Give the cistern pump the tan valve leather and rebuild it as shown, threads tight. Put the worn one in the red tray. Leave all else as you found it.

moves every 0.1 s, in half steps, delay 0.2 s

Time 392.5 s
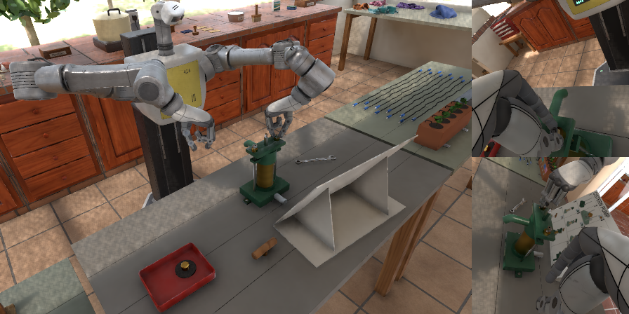C535 R471629448500600500598500518011t515531634i516570635m507547580r489543571e361580458 L531639480499600499599501486001t517461634i517437636m507451568r489453560e545598558

Lt500501500i500499500
hold
L500500502500486500500t500501500
L500500502500446500500t500501500i500500499
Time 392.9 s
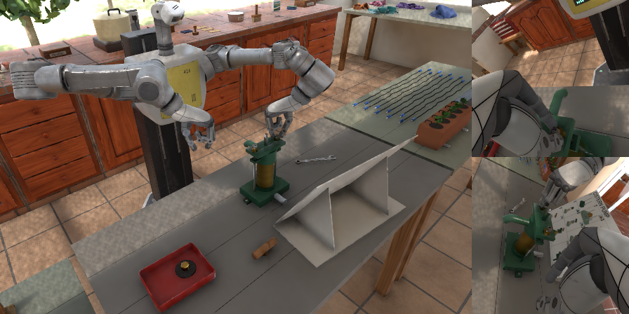C535 R471629448500600500598500518011t515531634i516570635m507547580r489543571e361580458 L531639480500600500599500487003t516462634i517435636m507451568r489454560e545597558

L500498504500406500500t499504500i499497499e557478592
L501496508498386500500t499506500i499493499m500501504r500502504
L501496508498382500500t499505500r500501505e540446609
L498498504496386500500t500502500i500497500m500501508r500501507e519432593
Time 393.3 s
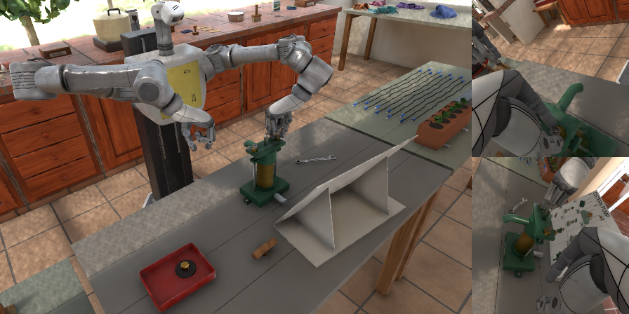C535 R471629448500600500598500518011t515531634i516570635m507547580r489543571e361580458 L531640479501600501595499531006t516465634i517433635m507452568r489454560e552595567

L496498502496392500500i500501500m499500505r500501506
L496496502496402502500m499500505r500501505e478410548
L496496504496408502500r500501504e456398523
L496498504496412500500m500500502
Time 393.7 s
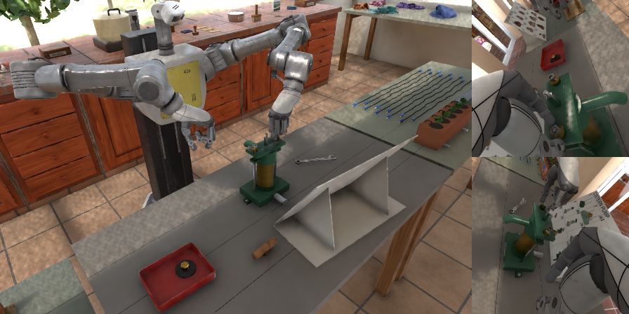C535 R471629448500600500598500518011t515531634i516570635m507547580r489543571e360580458 L531640480501600502544498590011t515468634i516429635m507453575r489456568e556581586

L496498504498414498500m500500502e443422488
L496500504498414498500m500500502e444440474
L498498502498404498500m500500502
L500498502500392498500m500500502e437462439
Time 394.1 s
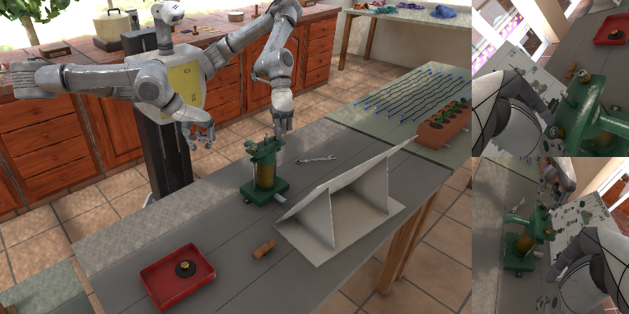C535 R471629448500600500598500518011t515531634i516570635m507547580r489543571e361580458 L531640480499600501484499599011t516468634i516430635m507453578r489456571e547562589

L500498502500384498500
L498498500500382496500e411474409
L498498500502382496500
L498498502502382498500e406504399
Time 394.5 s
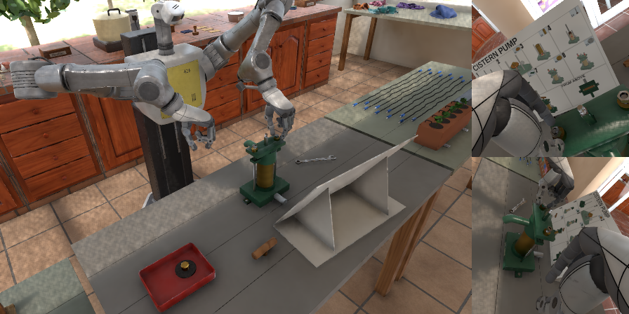C535 R471629448500600500598500518011t515531634i516570635m507547580r489543571e361580458 L531640480499600499420499560010t516468634i516430635m507453580r489456571e534554579

L498498504502382498500
L498498504502382498500
L498498504504382498500
L498500504504382500500e449572410
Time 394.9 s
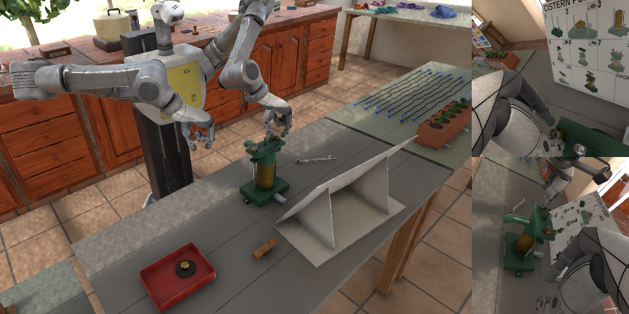C535 R471629448500600500598500518011t515531634i516570635m507547580r489543571e361580458 L531639480499600499402499481010t516468634i516430635m507453580r489456571e517553561

L496500502504410500500
L496498502502456500500
L498498506
hold
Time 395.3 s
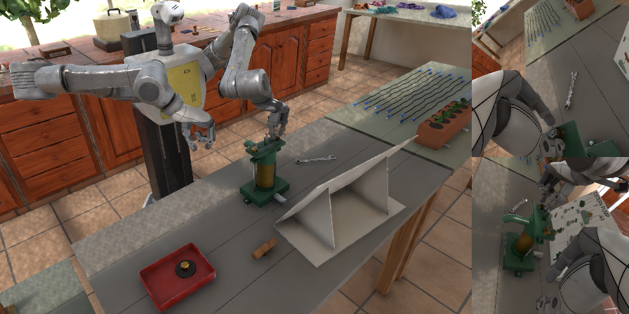C535 R471629448500600500598500518011t515531634i516570635m507547580r489543571e361580458 L531640479500600500438500422010t516468634i516430635m507453580r489456571e507564546

hold
hold
hold
L502498502
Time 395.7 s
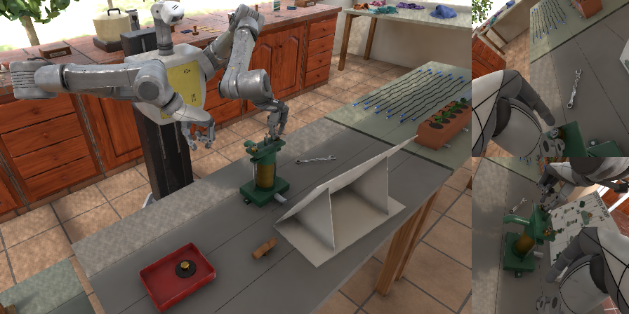C535 R471629448500600500598500518011t515531634i516570635m507547580r489543571e361580458 L531639480500600500439500421010t516468634i516430635m507453580r489456571e507565545

L502498502
hold
hold
Lt500501500i500499500
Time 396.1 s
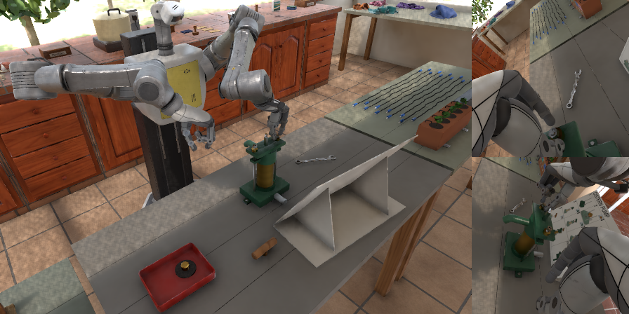C535 R471629448500600500598500518011t515531634i516570635m507547580r489543571e361580458 L531640480500600500439500421010t516468634i516430635m507453580r489456571e507565545

Lt500498500i500502500
L498498504500498500500t500497500i500504500
L500498504500500500500
L500498504500502500500t500497500i500504500
Lt500497500i500504500
Li500504500
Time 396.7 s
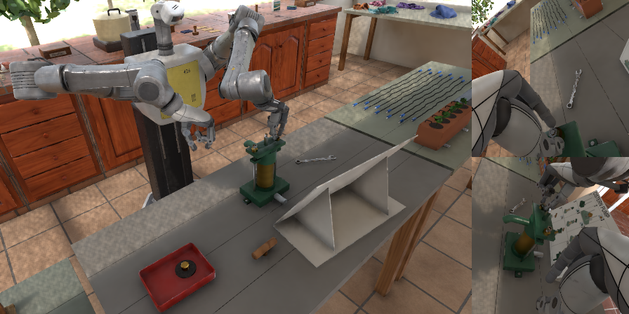C535 R471629448500600500598500518011t515531634i516570635m507547580r489543571e361580458 L531640479500600500439500421006t516466634i517433635m507453580r489456571e507566544

L500498504500508500500t500497500i500504500
L500498504500520500500t500497500i500499500
L498498504500536500500t500498500i501503499
L500500504500550500500t500493498i501509497m500500498r500500498
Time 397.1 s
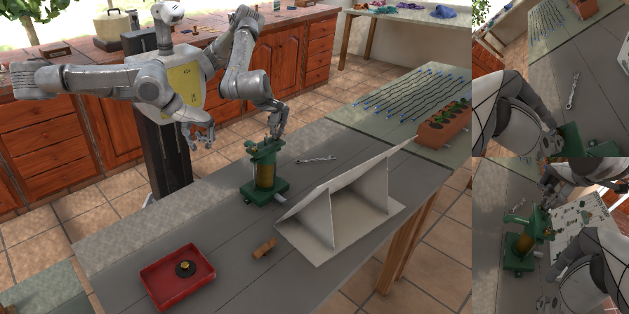C535 R471629448500600500598500518011t515531634i516570635m507547580r489543571e361580458 L531640480500600500435500424003t516463634i517436636m507453580r489456571e507565545

L500500504498574500500t501488496i502514495m500500496r500500497e519460543
L500498504498596500500t501487495i502514495r500500497
L500496504498606500500t501486495i502514495m500500497r500500497
L500498504498608500500t501486496m500500497r500500497
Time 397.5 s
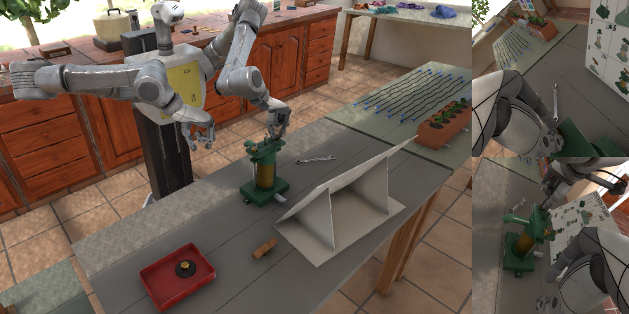C535 R471629448500600500598500518011t515531634i516570635m507547580r489543571e361580458 L531640479500600500409500458001t516463634i517438635m507453578r489456569e510559551

L500498504498610500500t501486496m500500497r500500497e573484583
L500498504498610502500t501486496m500500497r500500497
L500498504498610502500t501486495i502512496m500500497r500499497e587514584
L500498506498610502500t501486496m500500497r500499497
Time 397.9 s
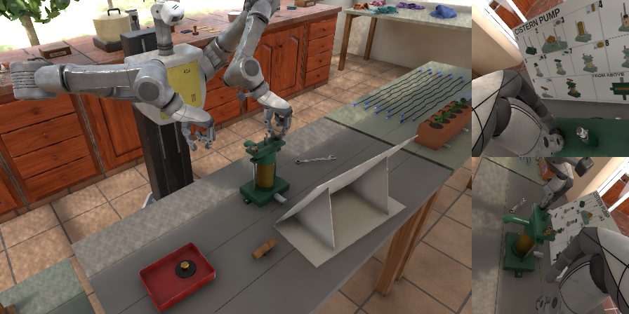C535 R471629448500600500598500518011t515531634i516570635m507547580r489543571e361580458 L531640479501600501406501534001t516463634i517439635m507453574r489456565e522552567

L500498506498610502500t501486496m500500497e578534572
L502498504498608502500t501487496i502514495m500500497r500499498
L502498504498600502500t501487496m500500497
L504498504498590502500t501488496m500499498r500499499
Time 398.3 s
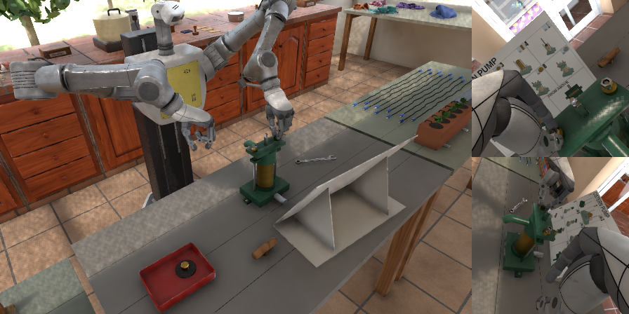C535 R471629448500600500598500518011t515531634i516570635m507547580r489543571e361580458 L530640480501600501457499590000t517462634i517438635m507453571r489455562e538556583

L502498502498586502500t501488496m500499498r500499499e571594513
L502498502498590504500t501488496e584640500
L506498504500596504500t501486495i502513495
L504498504500602504500t501486495
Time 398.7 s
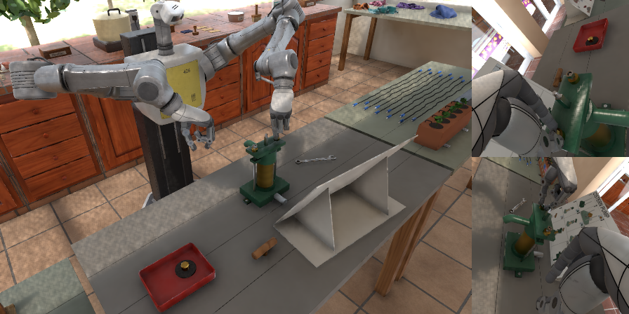C535 R471629448500600500598500518011t515531634i516570635m507547580r489543571e361580458 L530640479502600500521499598002t516463634i517438635m507452568r489454560e549566589

L500498502500606502500t501487496
L500498502502610502500t501488496
L502498502502610502500t501488496e459556387
L500498502502610502500t501488496
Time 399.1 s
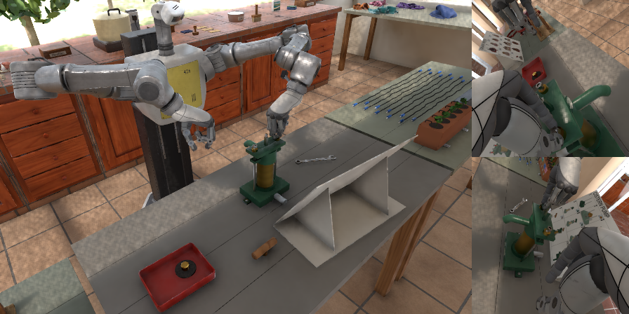C535 R471629448500600500598500518011t515531634i516570635m507547580r489543571e361580458 L531640480501600499581500559001t517461634i517437635m507451567r489454560e558590582

L500498504502600502500t501489496e427516385
L500498504504562502500t501489497
L500496504504524500500t500490497
L500498506t501489497i503516495
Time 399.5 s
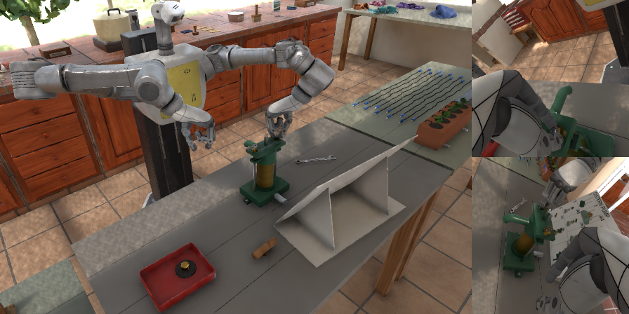C535 R471629448500600500598500518011t515531634i516570635m507547580r489543571e361580458 L531640479499600499600501491000t517461633i517437636m507451567r489454560e548598561

Lt501489496
Lt500492497i502511496
Lt500498499i500503499
L502498504500498500500t500501500i499499500
